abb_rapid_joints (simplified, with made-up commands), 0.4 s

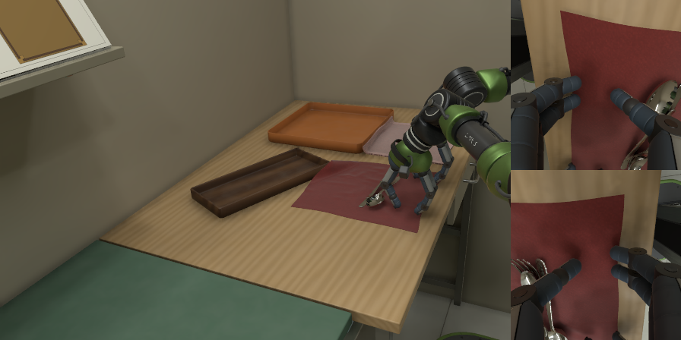R joints -41 -35 128 -28 -64 -132, 271 -115 25, 0 0 -100, -100 1 0, 32, tips 0 -25 145, 12 24 146, -12 24 146. L joints -55 -26 123 -33 -74 -122, 275 44 24, 0 0 -100, 100 0 0, 32, tips 0 25 145, 12 -24 146, -12 -24 147. Torso joints 656. Base. Camera 37 1024 593, 49 -76 -42, -86 -50 -10
T_ROB_R: MoveAbsJ [-41.4,-34.9,127.8,-28.5,-63.8,-132.0], v10, fine, tool0;
T_ROB_R: g_MoveTo 31.6;
T_ROB_R: Set_thumb [0.0,-24.8,145.1];
T_ROB_R: Set_index [11.5,23.7,146.4];
T_ROB_R: Set_middle [-11.5,24.1,146.3];
T_ROB_L: MoveAbsJ [-54.9,-25.8,122.7,-33.2,-73.8,-122.5], v10, fine, tool0;
T_ROB_L: g_MoveTo 32.0;
T_ROB_L: Set_thumb [0.0,24.9,145.3];
T_ROB_L: Set_index [11.5,-24.0,146.2];
T_ROB_L: Set_middle [-11.5,-24.4,147.1];
Set_torso [655.9];
Set_base [0.0,0.0,0.0];

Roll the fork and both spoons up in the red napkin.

T_ROB_R: MoveAbsJ [-41.3,-34.7,126.2,-28.8,-62.6,-131.2], v30, fine, tool0;
T_ROB_R: g_MoveTo 31.9;
T_ROB_R: Set_thumb [0.0,-25.0,145.1];
T_ROB_R: Set_index [11.5,24.0,146.5];
T_ROB_R: Set_middle [-11.5,23.5,145.6];
T_ROB_L: MoveAbsJ [-54.9,-25.8,121.1,-33.5,-72.3,-121.5], v30, fine, tool0;
T_ROB_L: g_MoveTo 31.8;
T_ROB_L: Set_thumb [0.0,25.3,145.3];
T_ROB_L: Set_index [11.5,-24.0,146.3];
T_ROB_L: Set_middle [-11.5,-24.3,147.1];
Set_base [0.2,0.2,0.0];
